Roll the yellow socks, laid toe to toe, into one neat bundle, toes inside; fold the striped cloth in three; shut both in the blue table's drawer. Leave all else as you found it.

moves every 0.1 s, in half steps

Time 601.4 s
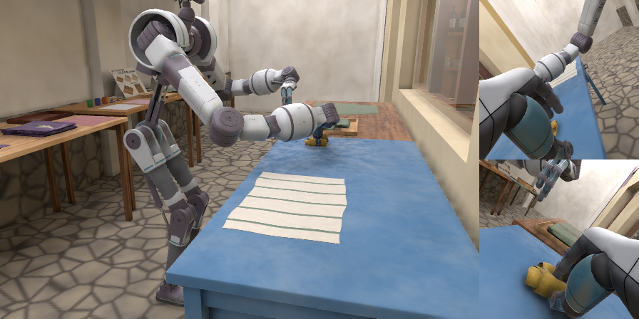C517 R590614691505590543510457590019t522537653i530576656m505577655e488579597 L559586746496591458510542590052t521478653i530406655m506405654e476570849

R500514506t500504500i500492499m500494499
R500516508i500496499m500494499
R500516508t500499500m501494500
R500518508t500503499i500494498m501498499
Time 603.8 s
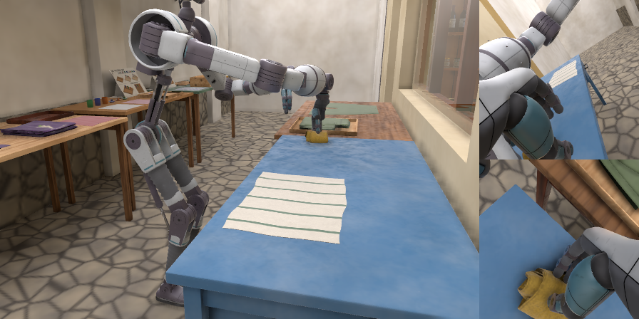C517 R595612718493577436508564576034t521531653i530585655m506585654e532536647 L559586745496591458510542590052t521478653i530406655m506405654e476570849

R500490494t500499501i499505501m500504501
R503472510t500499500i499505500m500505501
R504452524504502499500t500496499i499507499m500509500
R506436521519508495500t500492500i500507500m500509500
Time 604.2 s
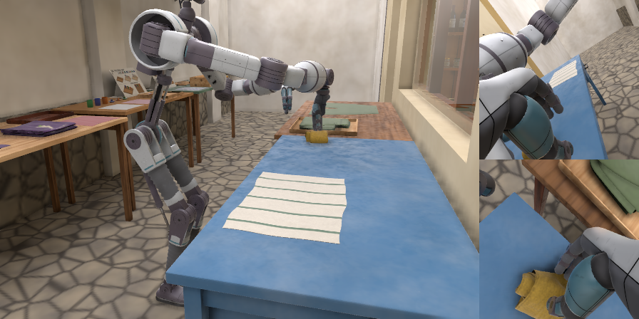C517 R596605720493578438510563577046t521527653i529593654m506593655e532534647 L559586746496591458510542590052t521478653i530406655m506405654e476570849

R506432500537514490500t500490500i501506500m500507500
R508432477547518490500m500503500e481510383
R511434462549518489500e471518377
R514444453549518489500e460528380
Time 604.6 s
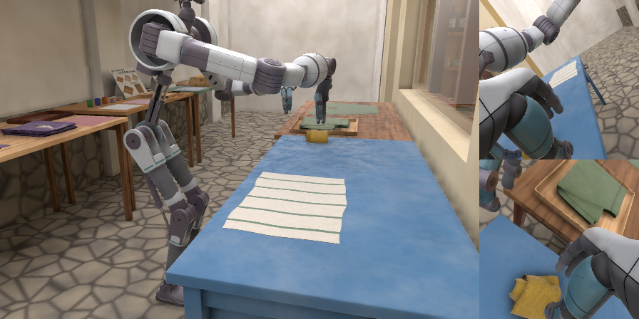C517 R598592717494594465523535591058t521519653i530597655m506598655e529535628 L559586746496591458510542590052t521478653i530406655m506405654e476571849

R519452445551518488500e449540385
R522468436551518488500e440550392
R524484434547516490500e440556406
R516496452529512494500
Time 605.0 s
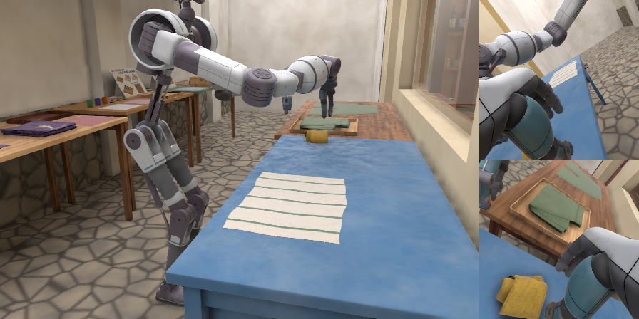C517 R602586707499600498535502594058t521518653i530597655m506598655e518544607 L559586746496591458510542590052t521478653i530406655m506405654e476570849

R507500480
R502498501
R501502504500500500500
hold
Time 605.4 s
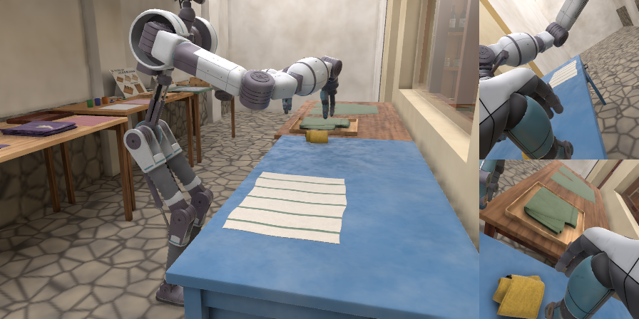C517 R603586707500600500537500593059t521518653i530597655m506598655e516546604 L559586746496591458510542590052t521478653i530406655m506405654e476570849

B500499500
B499497500
B499494500
B498490500
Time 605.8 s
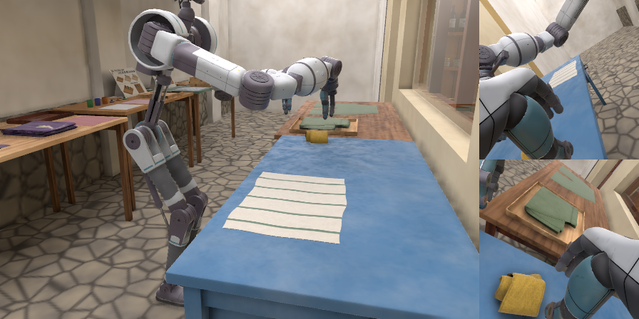C517 R602586705500600500537500593059t521518653i530597655m506598655e516546603 L558586745496591458510542590052t521478653i530406655m506405654e476570848

B497487499
B496484499
B495480499
B495477500
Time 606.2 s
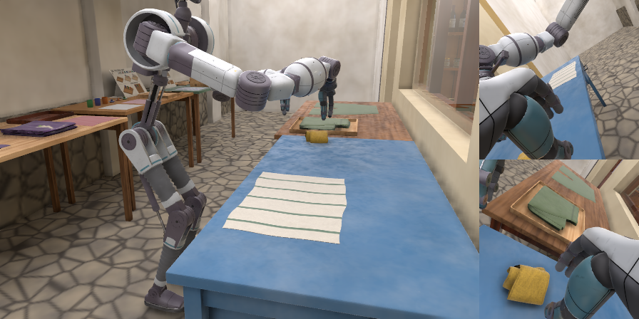C517 R599586698500600500537500593059t521518653i530597655m506598655e512546597 L555586738495591458510542590052t521478653i530406655m506405654e473570842

B494474500
B494472499
B493470499
B492468499
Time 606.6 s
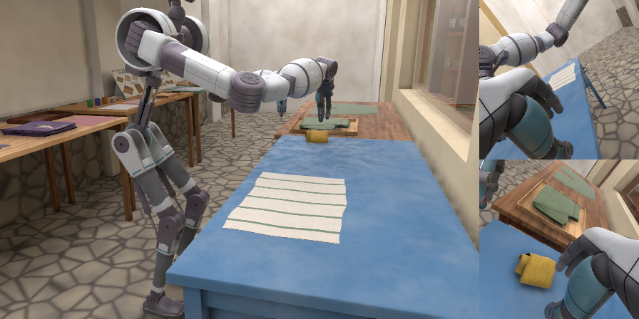C517 R593586687500600500537500593059t521518653i530597655m506598655e507546587 L550586727495591458511542590052t521478653i530406655m506405654e468570832

B492465499
B491463499
B491461499
B491460499
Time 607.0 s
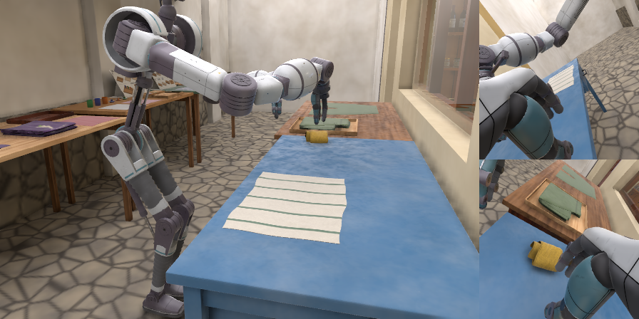C517 R587586675500600500537500593059t521518653i530597655m506598655e499546573 L543586715495591458511542590052t521478653i530406655m506405654e461570819

B491459499
B490459499
B490458499
B490457498
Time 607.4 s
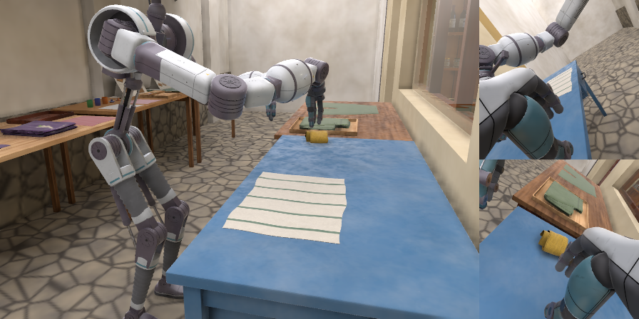C517 R579586659500600500538500593059t521518653i530597655m506598655e491546558 L535586699495591458511542590052t521478653i530406655m506405654e453570803

B490457498
B490458499
B491459499
B491460499
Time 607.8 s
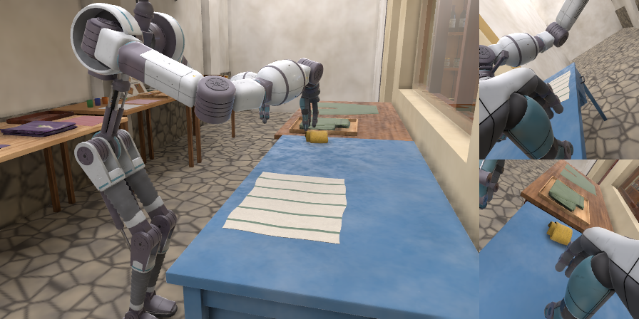C517 R569586641500600500538500592059t521518653i530597655m506598655e482546542 L526586681495591458512542590052t521478653i530406655m506405654e445570788

B491461499
B491462499
B492463499
B492465499
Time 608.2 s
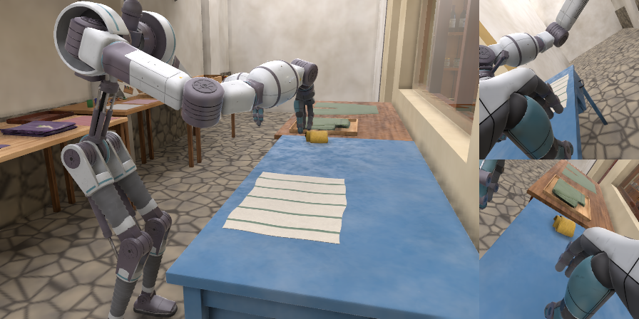C517 R562586627500600500538500592059t521518653i530597655m506598655e474546528 L519586667495591458512542590052t521478653i530406655m506405654e438570773

B492467499
B493470499
B494473499
B494476499
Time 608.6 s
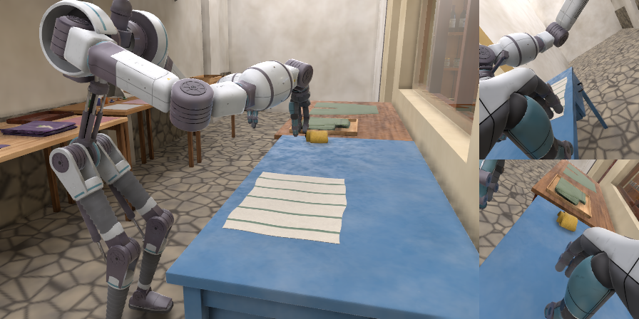C517 R556586616500600500539500592059t521518653i530597655m506598655e468546516 L513586656495591458512542590052t521478653i530406655m506405654e432570762

B495478499
B496481500
B497484500
B497488500
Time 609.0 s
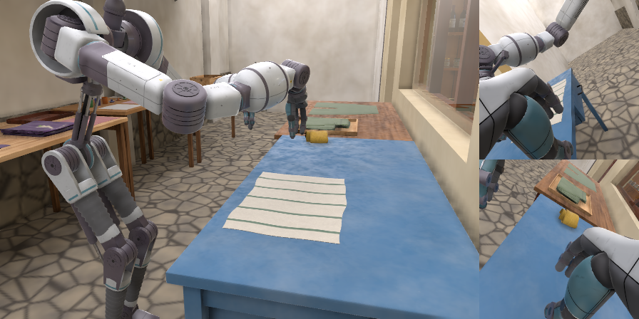C517 R552586609500600500539500592059t521518653i530597655m506598655e464546509 L509586649495591458512542590052t521478653i530406655m506405654e429570755

B498491499
B498495500
hold
hold
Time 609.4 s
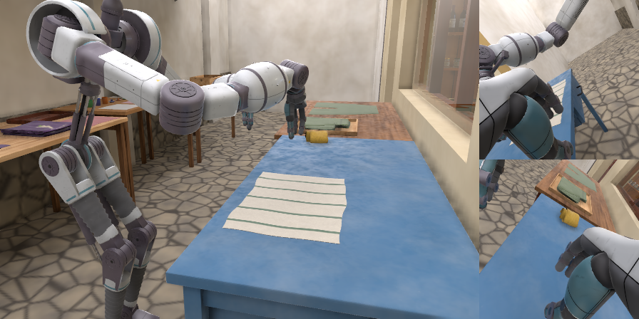C517 R551586607500600500539500592059t521518653i530597655m506598655e462546507 L508586648495591458512542590052t521478653i530406655m506405654e427570753

hold
hold
hold
hold
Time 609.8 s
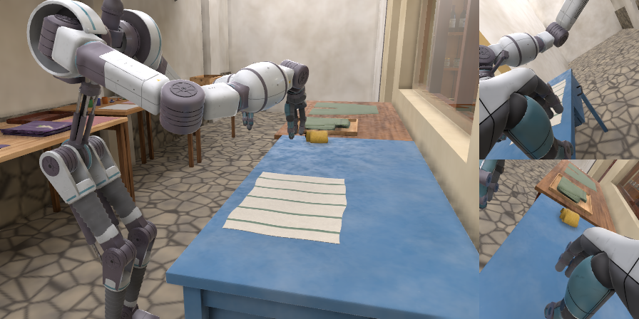C517 R551586607500600500539500592059t521518653i530597655m506598655e462546507 L508586648495591458512542590052t521478653i530406655m506405654e427570753

hold
hold
R511500459 L508500448506500498500t500503500i500498500m500498500
R522500417 L513500394512502499500i500497500
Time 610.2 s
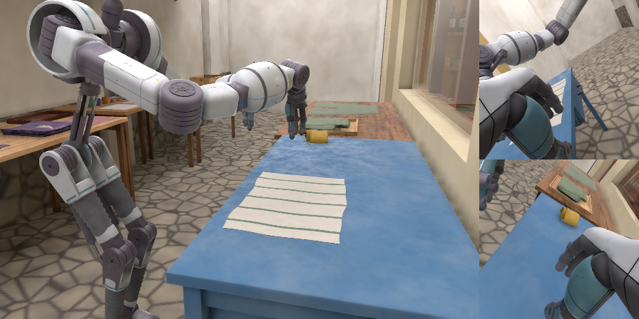C517 R552586603500600499539501592059t521518653i530597655m506598655e462546506 L509586642495592460512540591055t521479653i530405655m506404654e429571752

R532502387500502500500 L518500360516502497500m500498500
R532506387 L519502357518502497500
R530506394500502500500e481490462 L518504360516502497500t500501500
R528504396500502500500e481488464 L515504366514502498500
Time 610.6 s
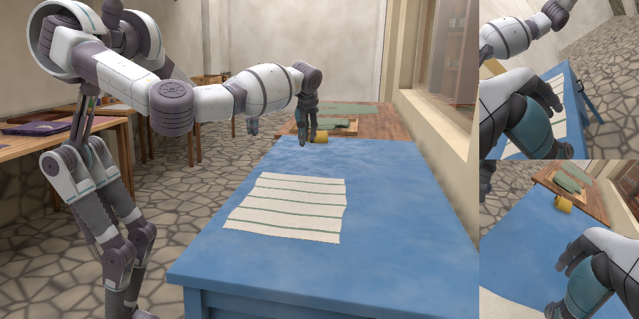C517 R558587583500600500539500592059t521518653i530597655m506598655e457545498 L512587618495595471514530594057t521481653i530403655m506403654e450575736

R528504396e483490470 L515506365513502496500
R528510394500502500500e485494475 L516506362515502496500e581526379
R528516394e488494479 L518510360515502496500
R528518394 L518514361515502496500
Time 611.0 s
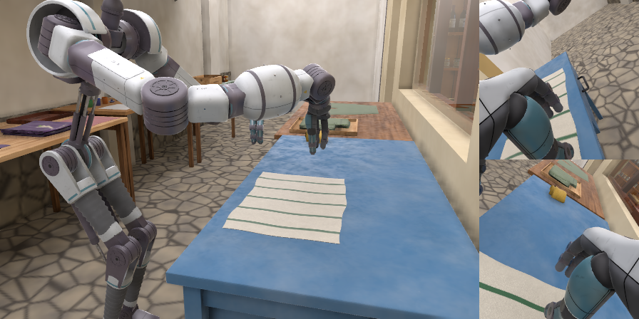C517 R564589560500600501540500591059t521518653i530597655m506598655e454543492 L516589588497598483517518597058t521481653i530403655m506403654e467580712

R526522397498502501500 L517520364515500496500
R527526400 L515524366515500496500
R527538405499502498500 L516534368516502497500
R523550414499502498500 L514546377514502498500
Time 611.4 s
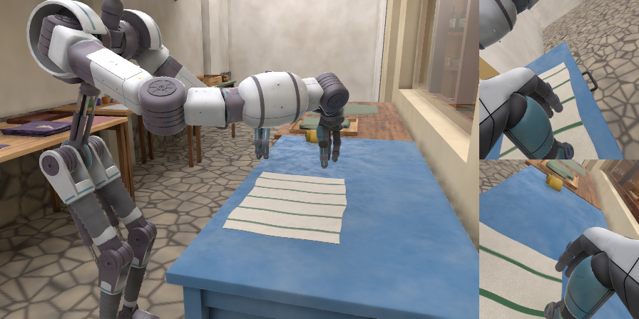C517 R569595540500600501541499591059t521518653i530597655m506598655e454543491 L519595562498600494518506598058t521481653i530403655m506403654e479581686

R515560437 L511560403512502497500
R510554464e503508510 L506564436509502495500
R505534488 L504544470505500496500
R502510499
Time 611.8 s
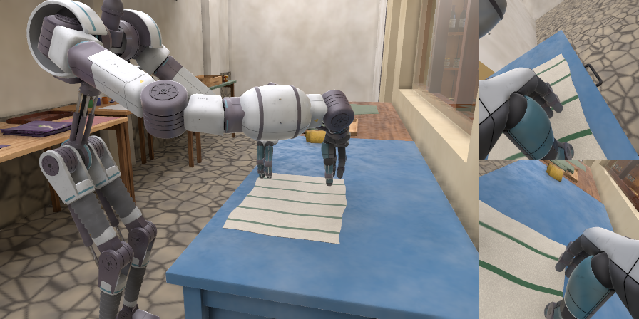C517 R572604533500600501542499591059t521518653i530597655m506598655e454545493 L521605550500600500519500598058t521481653i530403655m506403654e482581672

hold
hold
hold
hold
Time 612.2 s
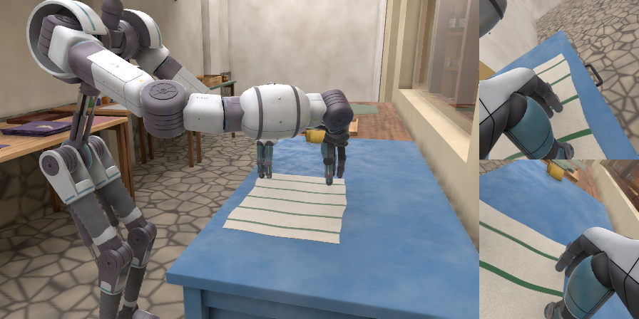C517 R571604533500600500542500591059t521518653i530597655m506598655e454545493 L520605550500600500519500598058t521481653i530403655m506403654e482581672

hold
L502500499
hold
L501500498
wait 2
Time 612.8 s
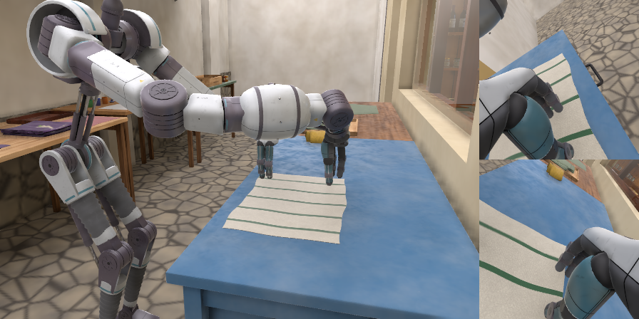C517 R571604533500600500542500591059t521518653i530597655m506598655e454545493 L521605550500600500519500598058t521481653i530403655m506403654e482581672

hold
R499520496 L493518496500498500500
R496540493 L485538492500496500500
R495554491 L483552492502496499500
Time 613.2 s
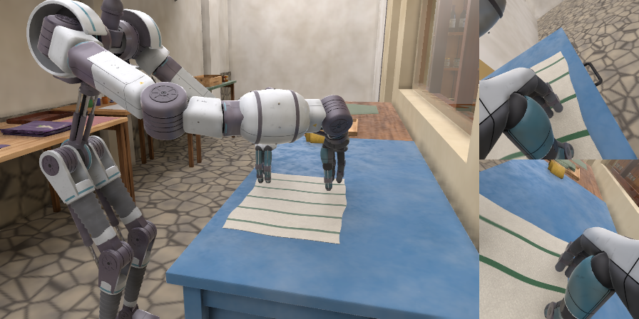C517 R571610532500600500542500591059t521518653i530597655m506598655e454547494 L519610549500600500517500599058t521481653i530403655m506403654e480583672

R498546492 L490548495502496499500
R499538496500500500500 L495542497500496500500
R499534502 L496536501500496500500
R501522502 L499520502
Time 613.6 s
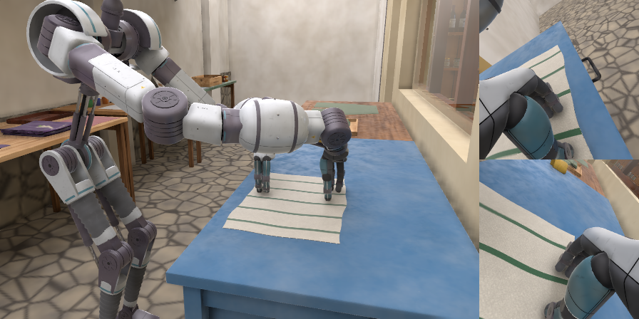C517 R571616531500600500542500591058t521518653i530597654m506597654e453550496 L518616548500600500515500599058t521481653i530403655m506403654e477586672

hold
Rt501501500 L500514500
hold
Lt502500500m500499500
R499510498t501505500i500497500m500497500 Lt501496500i500503500m500503500
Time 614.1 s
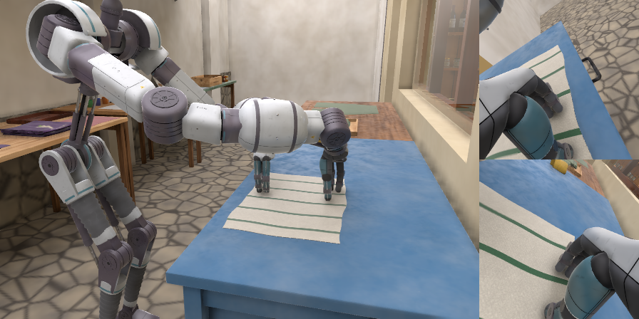C517 R571616531501600500542499591058t521518653i530597654m506597654e454550496 L518616548500600500514500599058t520481653i529403654m506403654e477586672

Rt501506500i500495500m500495500 L500510500t501495500i500505500m500505500
R500508494 L499508496
R500508492i500496500m500495500 L500508494t501495500m500505500
R499510490t500505500i500495500m500495500 L500508494t501496500i501505500m500505500
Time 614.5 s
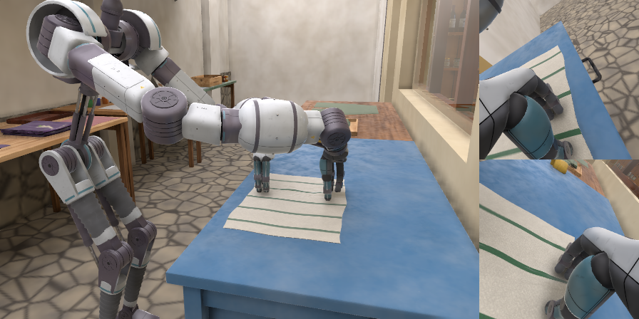C517 R570616531500600500542500591050t522522653i530593654m506591654e453550496 L517616548500600500514500599050t521478653i529407654m506409654e477586671

R498510492t500504500 L498508494t501496500i501504500m500505500
R498510492t500504500i500496500m500495500 L498508494t500496500i500504500m500505500
R500510492t500504500i500496500m500496500 L498508492t500496500i500504500m500505500
R499510490t500504500i500496500m500495500 L498508492t500496500i500504500m500505500
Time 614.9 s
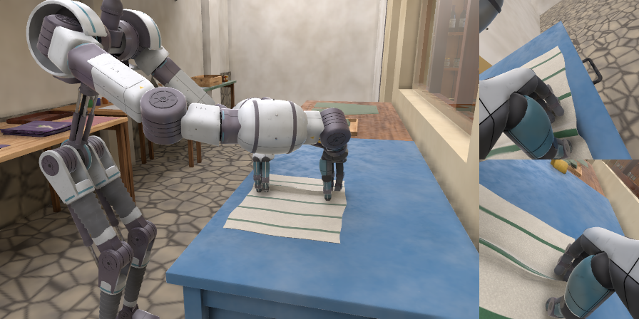C517 R570616529500600500542500591039t522527653i530589654m506585654e453550495 L517616546500600500514500599040t521474653i529413654m506416654e477586670

R499510490t499504500i500496500m500495500 L498508492t500495500i500504500m500505500
R497510490t499504500i500496500m500495500 L498508492t501495500i500503500m500505500
R497510490t499504500i500496500m500495500 L498510492t501495500i500503500m500505500
R499510490t499504500i500496500m500495500 L498510492t501494500i501503501m500505500
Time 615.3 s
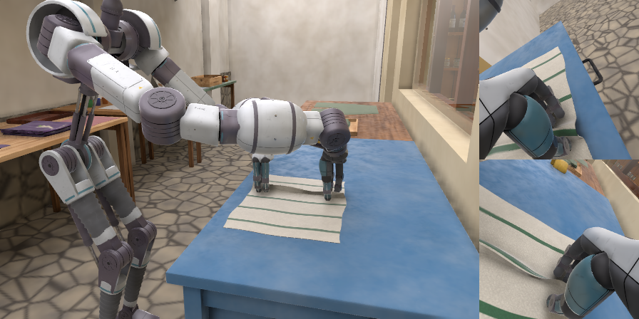C517 R569616528500600500542500591029t523533653i530584654m506579654e452550495 L517616545500600501514499599031t521471653i529417654m506422654e477586669

R499510488t499504500i500496500m500495500 L498510492i501503501m500505500
R499510488t499504500i500496500m500495500 L498510492t500494500i500504501m500505500
R499510488t498503500i500496500m500495500 L498510492t500494500i500504500m500505500
R499510490t498503500i500496500m500495500 L498510492t500494500i500505500m500505500
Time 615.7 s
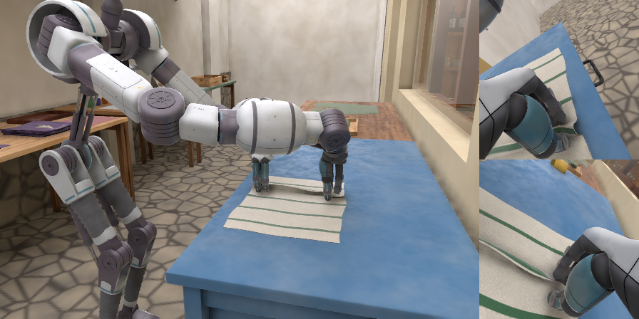C517 R569616527500600501542499591018t523538653i530580654m506573654e452550494 L516616543500600500514500599019t521466654i529424654m506428655e477586668

R499510490t498503500i500496500m500495500 L498510492t500493500i500505500m500505500
R499510488t499503500i500496500m500495500 L500510492t501493499i500505500m500505500
R499510488t499503500i500496500m500495500 L498510492t501492499i500505500m500505500
R497508490t499503500i500496500m500495500 L498510494t500493500i500505500m500505500
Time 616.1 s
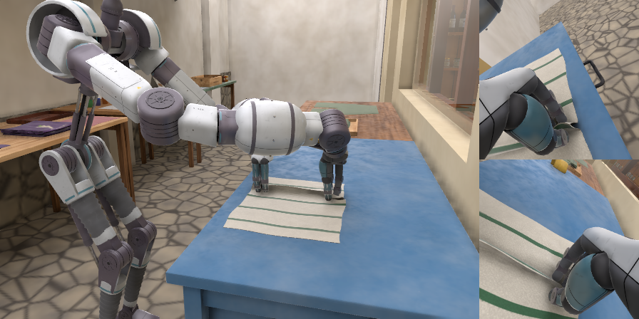C517 R569616525500600501542499591008t523542653i530575654m506566655e452550493 L516616542500600500514500599005t521458653i529431654m506435655e478586667

R498508492t499503500i500496500m500495500 L499508496t500495500i500505500m500505500
R498506494t499503500i500496500m500495500 Lt500495500i500505500m500504500
Rt499504500i500496500 L500506500t500493500i500505500
R501504498t499504500i500496500 Lt500493499i501506499
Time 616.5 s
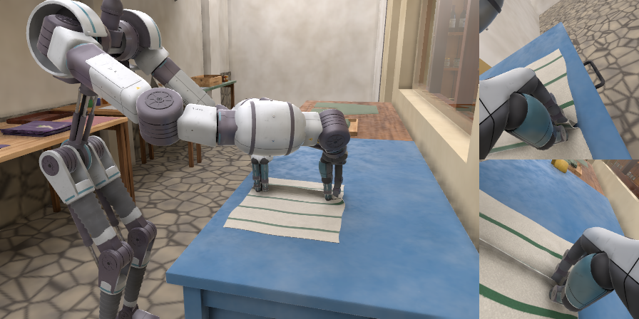C517 R568616525500600500542500591000t523545653i530570654m506562655e451550493 L516616542500600501514499599000t521455654i529435655m506438655e478586666

Rt499505500i500496500 L500504500i500504499m500503499
R502502499t499506500i500495500 L500502500t501488496i500508497m500505498
R502500499t499502499i500495500e503490497 L500500500t502483494i499512496m501506497
R501492498i500494499e502488493 L499492498t502482494
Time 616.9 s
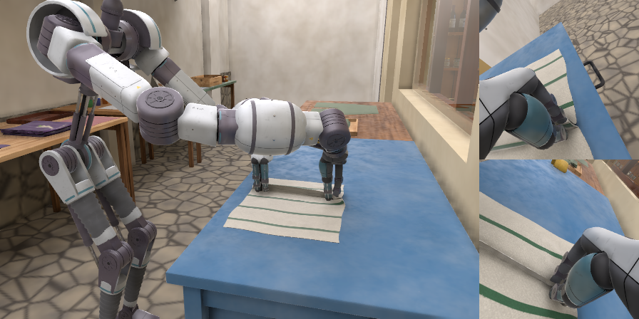C517 R569616524500600500542500591000t523545654i530566655m506562655e451550493 L516616542500600501514499599000t521454654i530436655m506439655e478586666

R498476492t499505499i500496499 L498476494
R494464487t499511497i500496498m500497498 L496462487
R494454481t500517496i499493497m500495498 L494454481
R493452475t500519494i499490496m501494497 L490452474m500505497
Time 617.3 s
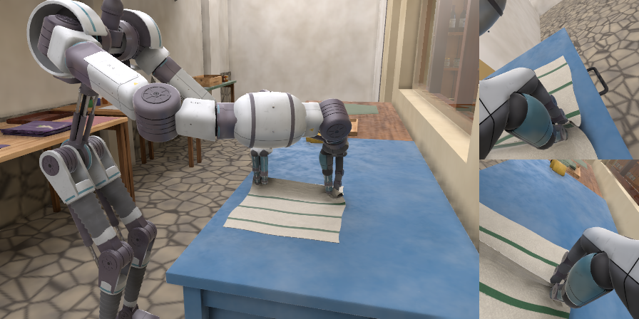C517 R568608522500600500542500591000t522547654i530567655m505562655e450547489 L515608539500600500514500599000t521454654i530437655m506439655e480584664

R491450469 L489450468
R492460471i500488496 L492456471
R496480485 L496478485
hold
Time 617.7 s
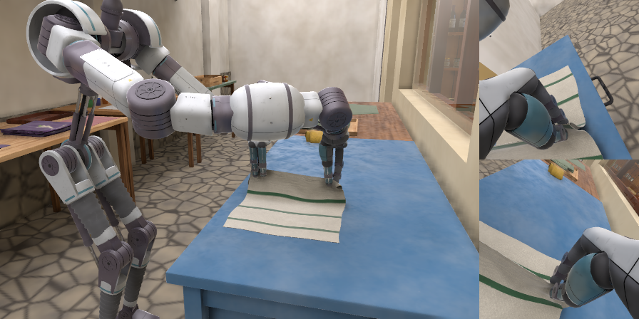C517 R566601517500600500542500591000t522547654i530566655m506562655e448544485 L513601534500600501514499599000t521454654i530437655m506439655e482581659

hold
R502500499
hold
hold
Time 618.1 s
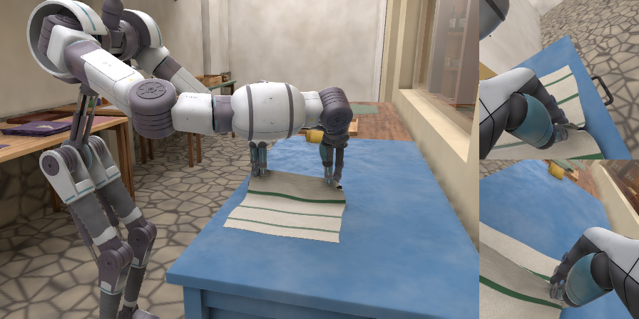C517 R567601517500600500542500591000t522547654i530566655m506562655e449544486 L514601534500600501514499599000t521454654i530437655m506439655e482581659

L498502499
R498502501 L498502499
hold
R499502498 L498502501
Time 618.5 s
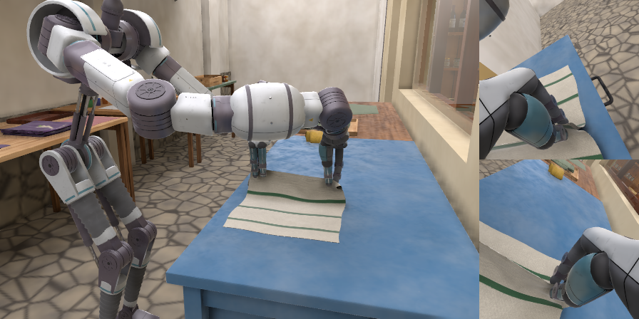C517 R566601517500600500542500591000t522547654i530566655m506562655e448544485 L513601534500600501514499599000t521454654i530437655m506439655e482581659

hold
hold
hold
R494476481500498500500 L493474477
R488452458 L487450454
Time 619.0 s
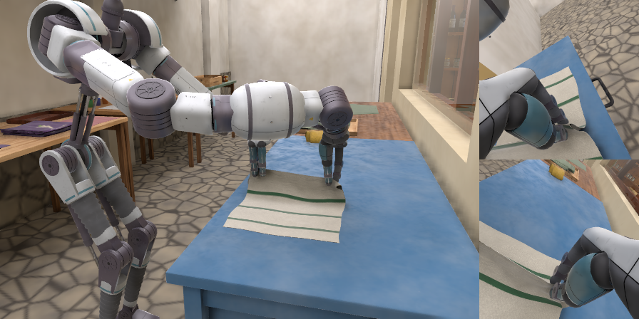C517 R566599515500600500541500591000t522547654i530566655m506562655e448544485 L513598532500600500514500599000t521454654i530437655m506439655e483581658

R482434432508498498500e481470464 L480432431506500498500
R475440422516498497500e475478464 L475442420516500497500
R472448410524500495500e471486465 L473446408523500493500
R472458404527500492500e471494471 L473460400527500492500
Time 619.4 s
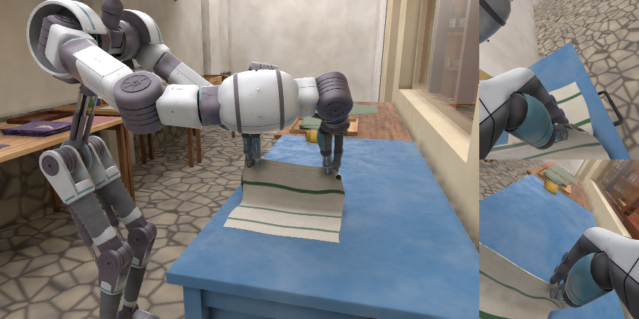C517 R561587500503599511541488591000t522547654i530566655m506562655e444539478 L508587516503599512514488598000t521454654i530436655m506439655e488572640

R470490398529500492500e478504481 L470490396527500492500
R471524400529500492500e490512495 L467522395527500492500e510422385
R472550404527502492500 L472546402526500490500e517406399
R475556414522504491500 L478552411526500490500e514394404
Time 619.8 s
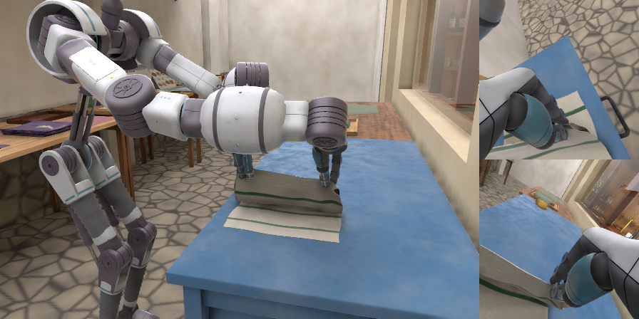C517 R556589483509595529540470587000t522547654i530566655m506562655e440541475 L503590498508595529513470595000t521454654i530436655m506439655e491555616

R476562430516508489500 L478558423523500493500e496408406
R478562440510512485500m500494497 L481560433521500494500e481424406
R481556449506516484500 L483556442517500493500e471436413
R483558457502516487500 L486556450515500494500e462450419
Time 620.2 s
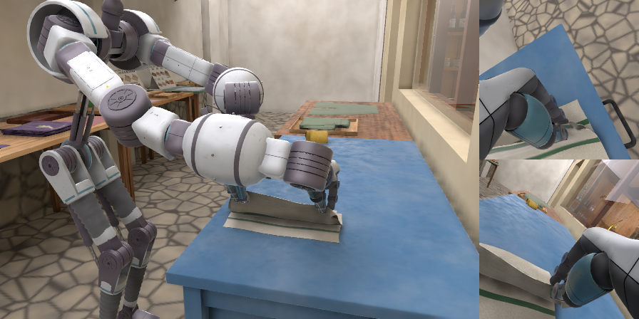C517 R552603469522591536543458580000t522547654i530566655m506561655e437546475 L499603484513588546511453587000t521454654i530436655m506439655e487538596

R488550466498514492500t501518494 L491550461e461474438
R491548476494510495500 L492550471502500499500e465500458
R496544485493508496500 L494548481
R495540489493506498500 L496544487
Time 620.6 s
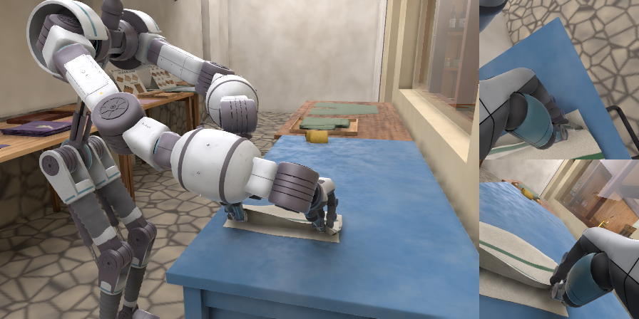C517 R551612464527591532547459578000t522547654i531566655m506561655e432551474 L497612478513587548511450586000t521454654i530436655m506439655e479536585

R496524493t500510496i499496497m500501498 L498526492t502490496i500501499m500498499
R499506496t500495498i499509499m500514500 L499508498499500498500t501504499i500489500m500486501
Rt499485499i499514499m500522500 Lt501514499i500485499m500475502
Rt500481500i500519500m500519500 Lt501517500i499480499m500481500
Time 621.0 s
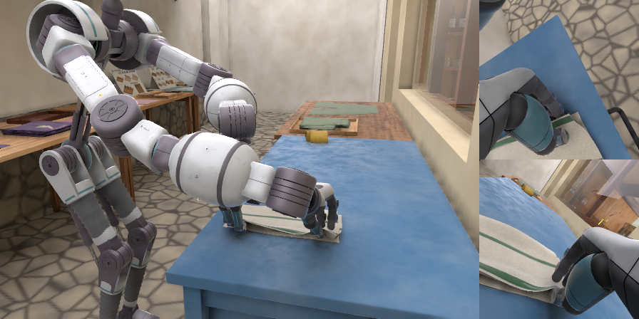C517 R550614464528591531548459578018t521539653i529577654m506579655e431552474 L497614478514587548511450586019t522462653i530425655m506420656e478537584

Rt500488501i500512501 Lt500512500i500486499m500489499
Rt500492501 Lt500504500i500493500m500497499
Rt500493501i500501500
Rt500493501 Li500497501
Rt500492501
R499504498t500492501 Li500496501
Rt500492501
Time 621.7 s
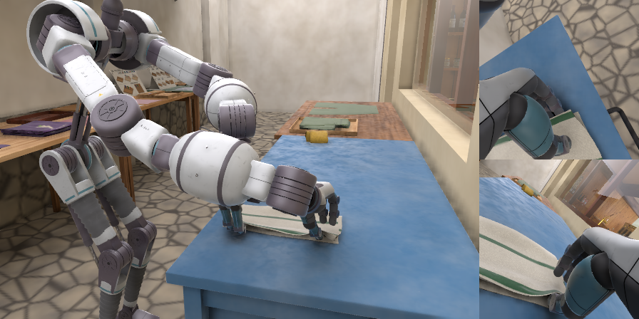C517 R551613464528591530548459578032t521533652i530585655m506585654e431552474 L497614478514587548511451586033t522469653i530417654m506415654e478537584

R499504498t500492501 Li500495501
R499504498 L501500498
R499500496t500492502 L501496496
R496482485t500492502 L496478485i501495501
R492458473 L493456475
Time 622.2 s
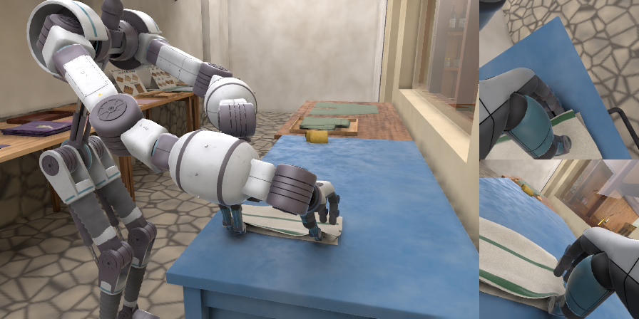C517 R550613463528591530548460578035t521530653i530585655m506585654e431552473 L497613477514587548511451586035t522469653i530414655m506415654e478536583

R492430473t500498500 L492430473i500501500
R489418482501502498500t500504499m500501500 L496418485498500501500t500502500i500500499m500498500
R464438492505508494500t500505499 L505434517492500502500t500506500i499497499m500494500e545480541
R435468498507514490500t500504499e371532442 L516458549485500504500t500508500i500494500m500492500e576504588
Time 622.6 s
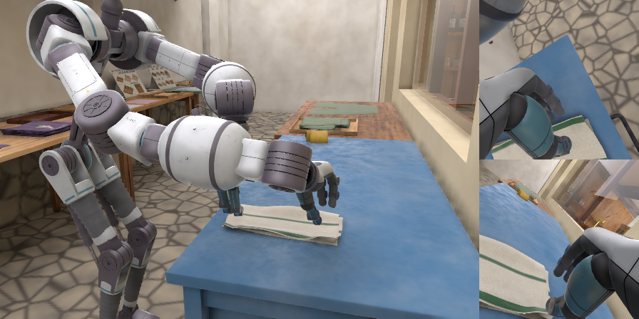C517 R547598459530590530549458577037t521528653i530585655m506586654e423549467 L496598474514588546511453587039t522471653i530412654m506412654e480530583

R417488501509516489500e345534439 L524476570481498506500e583522615
R413486509511518486500e343522446 L524476574479498508500e572526621
R409492516511520486500e343518460 L522480577479500508500e562528620
R404496522512520484500e344514470 L523484579479500508500
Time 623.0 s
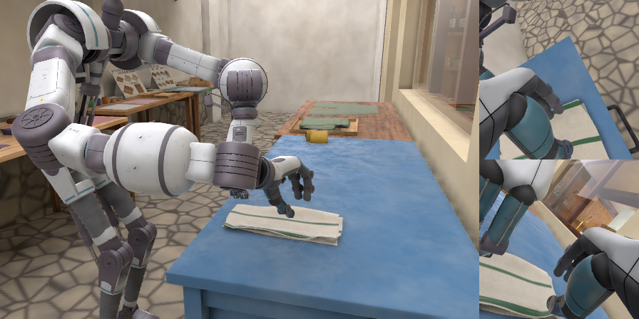C517 R531596460540586531555450568035t522530653i530585655m506586654e392554456 L500594488510594533513466593050t522477653i530407655m506407654e495535607

R411498522512518484500e359508480 L522486577479500508500
R417504524511516486500 L521492573481498507500
R426506524509516489500 L519494567483500507500
R428508523509516489500 L521494565483500507500
